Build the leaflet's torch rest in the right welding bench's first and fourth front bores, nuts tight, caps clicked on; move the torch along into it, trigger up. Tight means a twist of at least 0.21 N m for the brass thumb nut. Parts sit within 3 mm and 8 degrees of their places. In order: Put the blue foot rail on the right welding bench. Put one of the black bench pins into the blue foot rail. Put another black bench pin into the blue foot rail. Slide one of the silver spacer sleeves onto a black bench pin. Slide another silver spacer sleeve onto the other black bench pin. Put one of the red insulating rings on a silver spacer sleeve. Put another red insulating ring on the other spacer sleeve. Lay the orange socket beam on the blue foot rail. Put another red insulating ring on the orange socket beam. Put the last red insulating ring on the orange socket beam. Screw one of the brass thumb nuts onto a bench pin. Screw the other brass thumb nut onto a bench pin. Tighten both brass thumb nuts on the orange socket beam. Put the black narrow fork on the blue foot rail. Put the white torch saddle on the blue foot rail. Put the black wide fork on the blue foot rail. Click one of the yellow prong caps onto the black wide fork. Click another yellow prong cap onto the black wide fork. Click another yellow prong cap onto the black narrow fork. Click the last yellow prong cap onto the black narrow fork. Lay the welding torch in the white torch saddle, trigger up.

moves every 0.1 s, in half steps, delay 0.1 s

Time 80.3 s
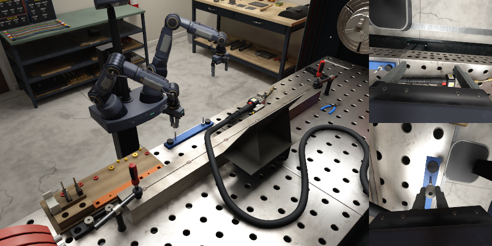C536 R477752589500600500419500559021e416657579 L551724693500600500578500563110e484640692

hold
R505514498
R505528498
R505534498
R505530498
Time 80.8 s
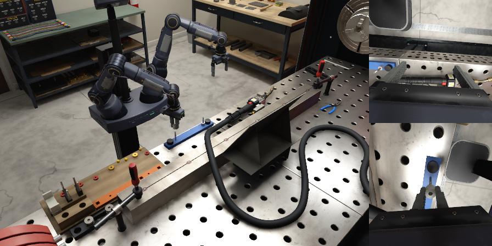C536 R477755589500600500419500559021e417659579 L551724693500600500578500563110e484640692

R505526498
R505518498
R504510497
hold
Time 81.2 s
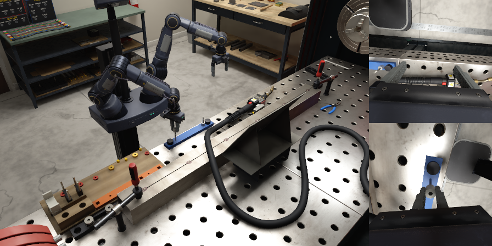C536 R477761589500600500419500559021e419661578 L551724693500600500578500563110e484640692

hold
hold
R505512498
R505526498
